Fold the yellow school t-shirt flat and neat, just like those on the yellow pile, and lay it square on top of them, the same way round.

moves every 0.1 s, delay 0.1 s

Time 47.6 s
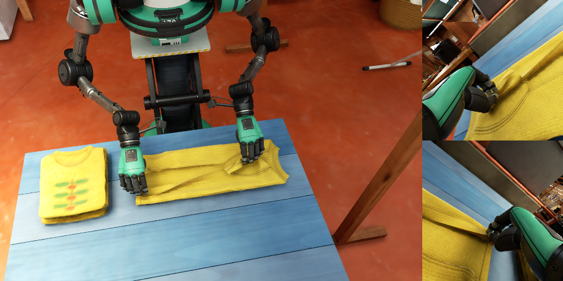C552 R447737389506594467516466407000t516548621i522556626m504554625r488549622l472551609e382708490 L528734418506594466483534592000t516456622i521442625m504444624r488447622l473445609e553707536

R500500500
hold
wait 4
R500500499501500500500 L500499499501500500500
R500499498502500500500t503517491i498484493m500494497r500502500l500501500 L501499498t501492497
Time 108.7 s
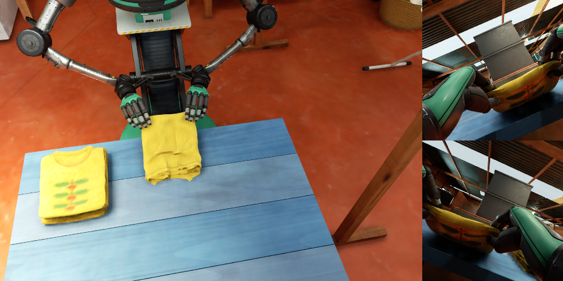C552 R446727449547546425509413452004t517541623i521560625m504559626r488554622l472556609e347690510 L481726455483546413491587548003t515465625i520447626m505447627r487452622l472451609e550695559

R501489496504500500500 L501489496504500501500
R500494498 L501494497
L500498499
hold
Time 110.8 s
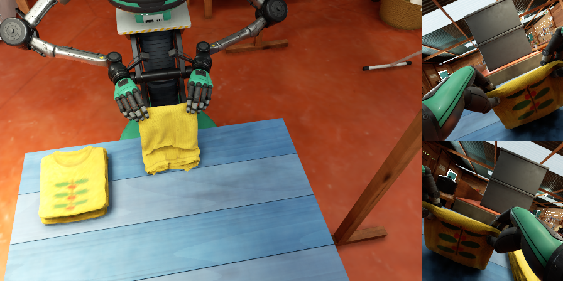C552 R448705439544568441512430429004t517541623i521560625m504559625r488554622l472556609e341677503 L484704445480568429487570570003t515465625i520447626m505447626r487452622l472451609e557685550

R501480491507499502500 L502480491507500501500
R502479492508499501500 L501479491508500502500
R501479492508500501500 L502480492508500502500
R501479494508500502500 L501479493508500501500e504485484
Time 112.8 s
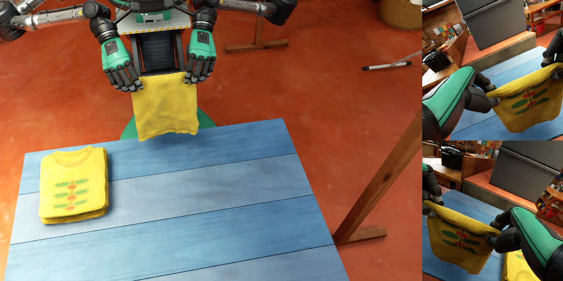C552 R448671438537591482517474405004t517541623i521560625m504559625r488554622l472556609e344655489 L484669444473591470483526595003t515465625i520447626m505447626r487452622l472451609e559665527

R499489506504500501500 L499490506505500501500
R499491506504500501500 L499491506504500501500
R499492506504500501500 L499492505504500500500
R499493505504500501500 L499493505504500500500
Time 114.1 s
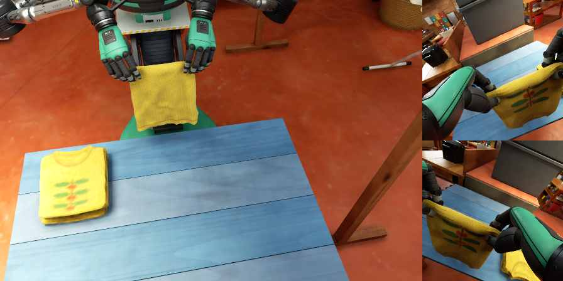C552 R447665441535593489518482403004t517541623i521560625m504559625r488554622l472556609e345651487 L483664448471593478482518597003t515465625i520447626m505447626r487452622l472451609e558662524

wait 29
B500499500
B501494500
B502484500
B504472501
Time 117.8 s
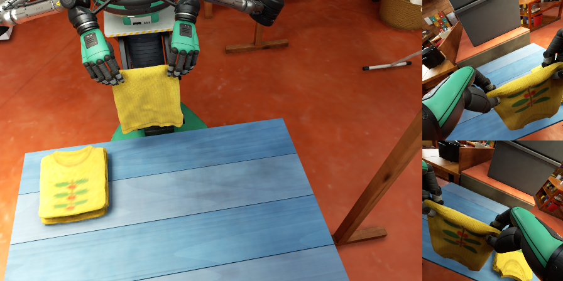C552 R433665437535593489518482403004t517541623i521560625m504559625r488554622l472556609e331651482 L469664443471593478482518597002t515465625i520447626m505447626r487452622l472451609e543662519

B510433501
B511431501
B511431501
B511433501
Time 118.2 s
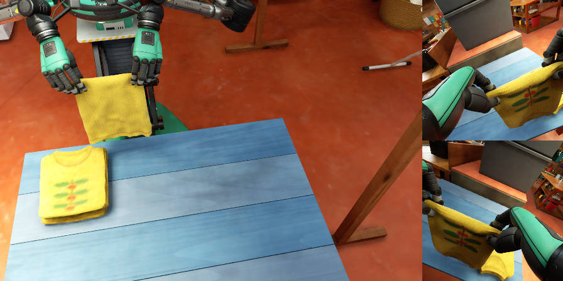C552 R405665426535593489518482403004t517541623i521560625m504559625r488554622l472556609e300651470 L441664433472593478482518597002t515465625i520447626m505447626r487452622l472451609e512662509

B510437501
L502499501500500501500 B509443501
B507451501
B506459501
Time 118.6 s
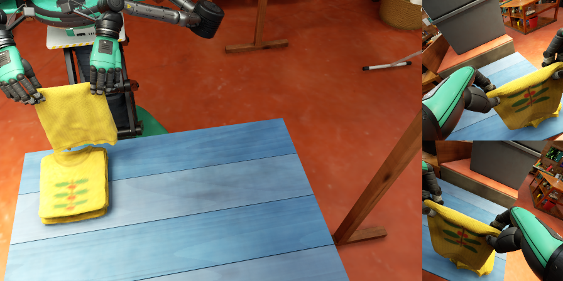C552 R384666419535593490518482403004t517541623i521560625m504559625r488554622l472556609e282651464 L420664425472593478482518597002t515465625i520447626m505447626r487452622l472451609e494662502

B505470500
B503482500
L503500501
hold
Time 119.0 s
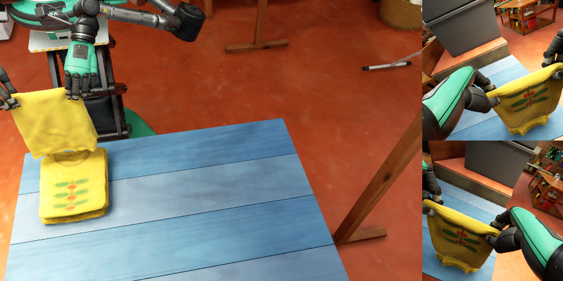C552 R371666414535593490518482403004t517541623i521560625m504559625r488554622l472556609e269651459 L407664421471593478481517597002t515465625i520447626m505447626r487452622l472451609e482662498

R504499502500500500500
R501499501
hold
hold
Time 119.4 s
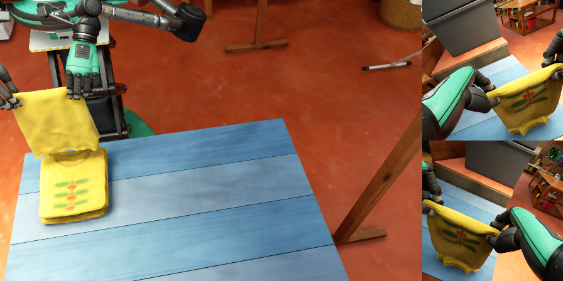C552 R372665415535593490518482403004t517541623i521560625m504559625r488554622l472556609e270651459 L408664421471593477481518597002t515465625i520447626m505447626r487452622l472451609e482662498

hold
hold
hold
hold
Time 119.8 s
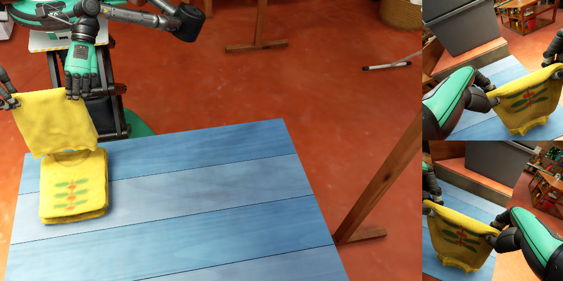C552 R372665414535593490518482403004t517541623i521560625m504559625r488554622l472556609e270651459 L408664421471593478481517597002t515465625i520447626m505447626r487452622l472451609e482662498

hold
hold
hold
hold
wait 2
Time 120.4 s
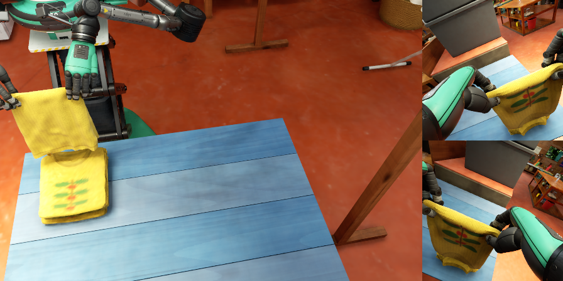C552 R372665414535593490518482403004t517541623i521560625m504559625r488554622l472556609e270651459 L408664421471593478481517597002t515465625i520447626m505447626r487452622l472451609e482662498

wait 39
R499500503 L500500503
R499500506 L499500506
R499500508501500500500 L499500508501500500500
R499500508 L499500509
R498501508 L499500509
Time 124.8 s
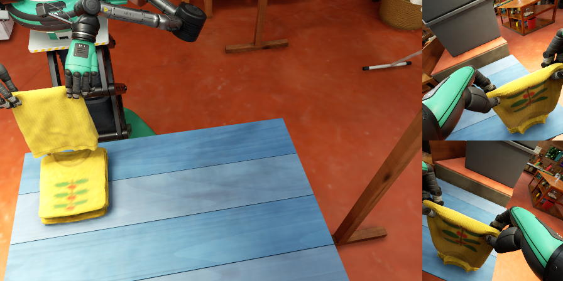C552 R372666416535593490518483403004t517541623i521560625m504559625r488554622l472556609e269651460 L408664423471593478481517597002t515465625i520447626m505447626r487452622l472451609e482662499

R498501508501500501500 L498501509501501500500
R498501509 L498502509
R499502509501501500500 L498502509
R498503508501501500500 L499502509501500501500
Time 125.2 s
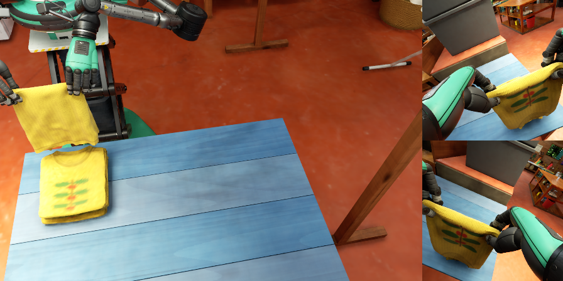C552 R371666420535593491518484403004t517541623i521560625m504559625r488554622l472556609e268651460 L407665427471593479482516597002t515465625i520447626m505447626r487452622l472451609e483663501

R498503508502500500500 L499503508502500501500
R499504507 L499505507
R499506506501500500500 L499506506
R499509506501500501500 L499509506501500500500
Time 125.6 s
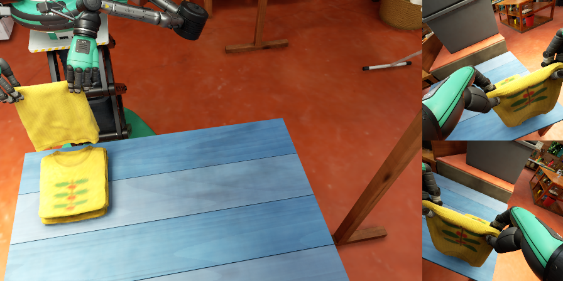C552 R370667423535593493518486403004t517540623i521560625m504559625r488554622l472556609e267652461 L407666430470593481482514597003t515465625i520447626m505447626r487452622l472451609e484663502

R499511506 L499512506
R499514505501500500500 L499514505501501500500
R499515504 L499514504501501500500
R500513502501500500500 L500512502501500500500
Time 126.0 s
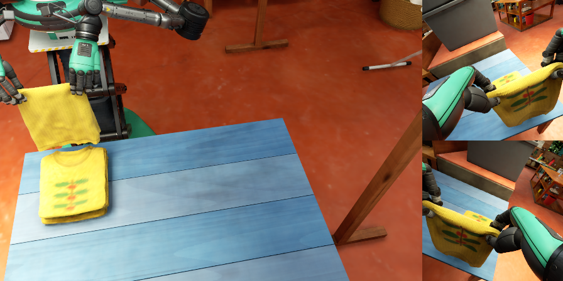C552 R370673425534594494518487402004t517540623i521560625m504559625r488554622l472556609e266654463 L406672432470594482482513598003t515465625i520447626m505447626r487452622l472451609e485665505

R500510499 L500510499
R501507494502500500500 L501508495502500500500
R501506491 L502506491
R503505488502500500500 L502505487502500501500
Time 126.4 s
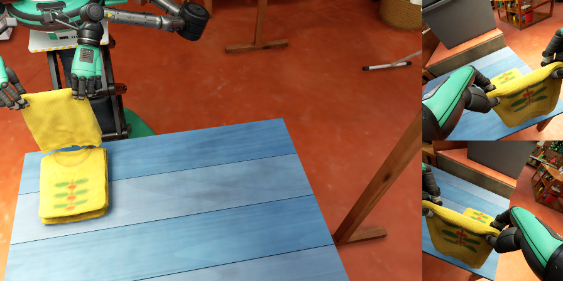C552 R370677424534594496518489402004t517540623i521560625m504559625r488554622l472556609e266655463 L406676431470594484482511598003t515465625i520447626m505447626r487452622l472451609e484666505

R503504485l500499500 L503504485
R503504485501500501500 L503504485501500500500
R502504486501500501500 L502505487501500500500
R502505488501500500500 L502505488
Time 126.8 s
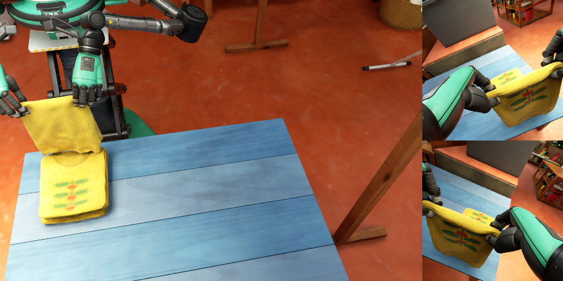C552 R371679419534594497518491402004t517540623i521560625m504559625r488554622l472555609e268656461 L407677426469594486482509598003t515465625i520447626m505447626r487452622l472451609e483667503

R501505489502500500500e503499497 L502506489501500500500
R502506490e503499497 L502506489502500500500
R502506490502500500500 L502506490
R502506490 L502506491501500500500
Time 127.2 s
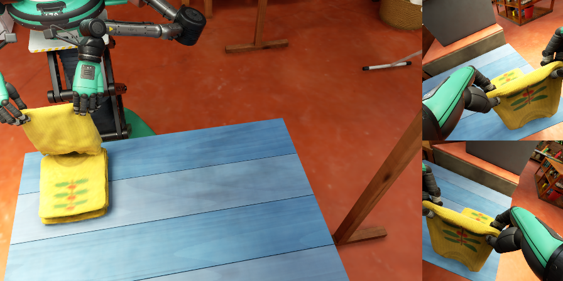C552 R372681414533594499518493402004t517540623i521560625m504559625r488554622l472555609e270656460 L408680421469594488482507598002t515465625i520447626m505447626r487452622l472451609e482668501

R501506491 L502507492501500500500
R501505492501500500500 L501506492502500501500
R501505492 L501505492
R502505493501500500500 L501504493501500500500
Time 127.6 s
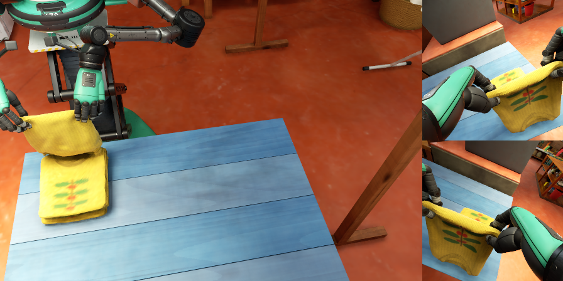C552 R373684410533594502518495402004t517540623i521560625m504559625r488554622l472555609e272657459 L409683417468594490482504598003t515465625i520447626m505447626r487452622l472451609e480669500

R501505494501501500500 L501504494
hold
R500500499 L500501499
hold
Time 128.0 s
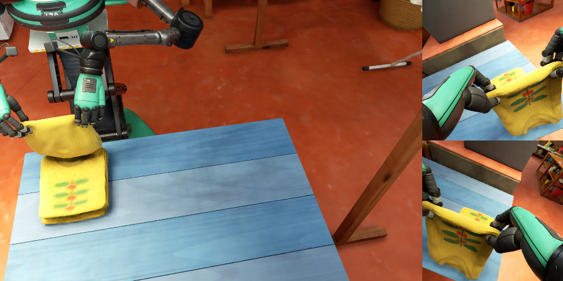C552 R373686408533594502518496402004t517540623i521560625m504559625r488554622l472555609e272658458 L409684415469594491482504598003t515465625i520447626m505447626r487452622l472451609e480669499

hold
hold
R500500500
L500499500
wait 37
R500501498501500500500 L500501498501500500500e500497498
R501503495 L501503495502500501500
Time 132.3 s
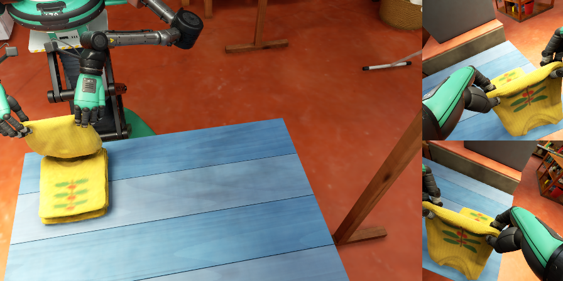C552 R373686408533594502518496402004t517540623i521560625m504559625r488554622l472555609e273658458 L409684415469594491482504598002t515465625i520447626m505447626r487452622l472451609e480669499

R502505492502500501500 L501505492502500501500
R502506491502499501500 L502506491502500500500
R502506490502500500500 L502506490502500500500
R501506489502500500500 L502507490502500500500
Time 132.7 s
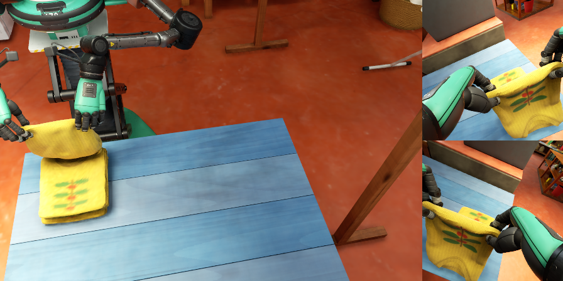C552 R374688405532595505518499402004t517540623i521560625m504559625r488554622l472555609e275659457 L410686412468595494483501598003t515465625i520447626m505447626r487452622l472451609e478669497

R502507489503500500500 L502508489503500501500
R502508488503500501500 L502508488503500501500
R502509487503500501500 L502509487503499501500
R503509486503500500500 L503510486502500500500
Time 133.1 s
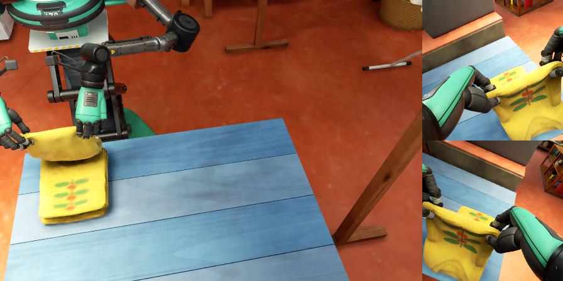C552 R374691401532594508518503402004t517540623i521560625m504559625r488554622l472555609e277660456 L410689408467594497483497598003t515465625i520447626m505447626r487452622l472451609e477670495

R502510485503500500500 L503510486503500500500
R502511485503500501500 L503511485503500500500
R503512484503500501500 L502512485504500501500
R503512484503500500500 L503513485504500501500
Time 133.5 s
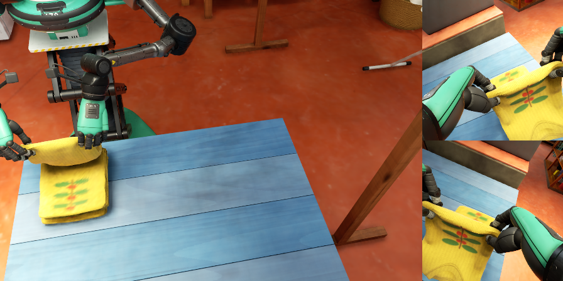C552 R375695395531594513518508402004t517540623i521560625m504559625r488554622l472555609e281661454 L411693402467594501482493598003t515465625i520447626m505447626r487452622l472451609e473671492

R503513484504501500500e512500494 L503513484504500501500
R503513484504501501500 L503514484503499500500
R503513484504500501500 L502514484503499500500
R503514484504500501500 L502514485504500500500
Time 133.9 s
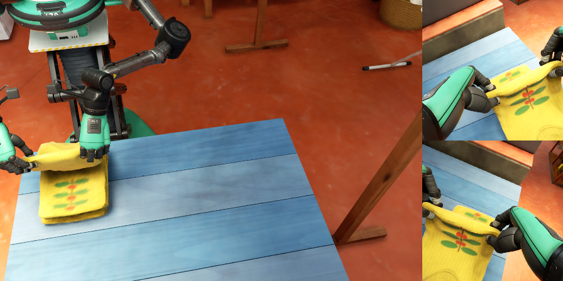C552 R377701388530594519518514403004t517540623i521560625m504559625r488554622l472555609e288662451 L413700395466594507482486597002t515465625i520447626m505447626r487452622l472451609e468671487

R502514485503500500500 L503513485504500501500
R502513485503500500500 L503514486504500501500
R502513486503500501500 L503513487503500501500
R503512487503500501500 L502513488503500500500
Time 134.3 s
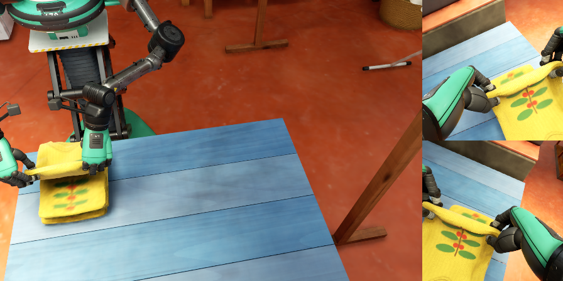C552 R378707382529593524518519404004t517540623i521560625m504559625r488554622l472555609e294663449 L414705389464592513483480596003t515465625i520447626m505447626r487452622l472451609e463671483

R503512488503501501500 L503512488503500500500
R502511489503501500500 L502512489503500500500
R502511490503500500500 L502511489503499500500
R501510490503500500500 L501510491503499500500
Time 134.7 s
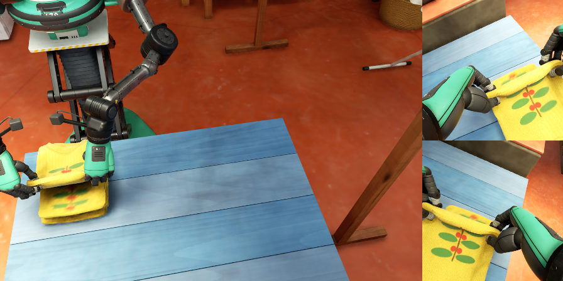C552 R379712378528592528518524405004t517540623i521560625m504559625r488554622l472555609e301664448 L415711385464592517483475595002t515465625i520447626m505447626r487452622l472451609e458671479

R501509491502500501500 L501509492502500501500
R501508492502500501500 L501509492502500501500
R502508494502500501500 L502508493
R501506494 L501506495501500500500
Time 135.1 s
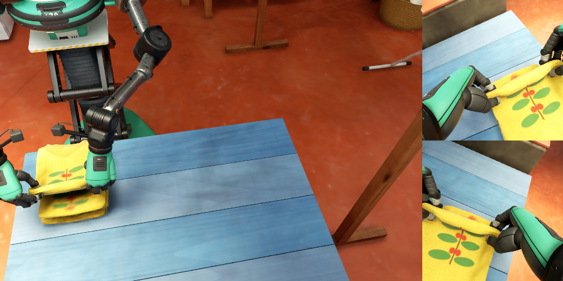C552 R379716375527591532518528406004t517540623i521560625m504559625r488554622l472555609e305664447 L415714382463591520483472595003t515465625i520447626m505447626r487452622l472451609e454670477

R500504496 L501504497
hold
hold
R500499501
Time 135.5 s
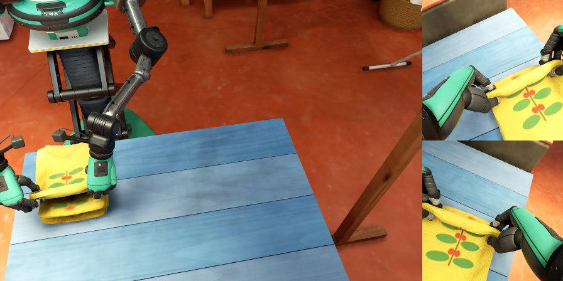C552 R379718373527591533517529406004t517540623i521560625m504559625r488554622l472555609e308664447 L415716380463590521483471594002t515465625i520447626m505447626r487452622l472451609e452670476

hold
hold
hold
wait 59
R501501498501500500500 L500501498501500500500
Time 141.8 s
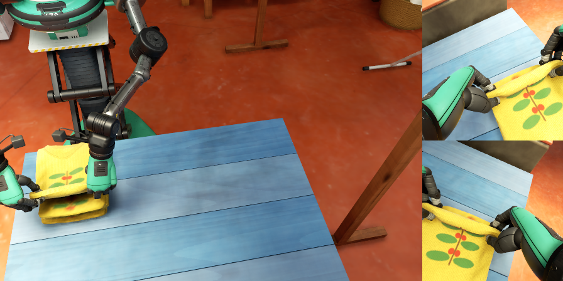C552 R379717373527591533517529406004t517540623i521560625m504559625r488554622l472555609e308664447 L415716380463590521483471594002t515465625i520447626m505447626r487452622l472451609e452670476

R501502496 L501502496
R502502495 L502503494
R502503495 L503503494
R502504495 L502503493
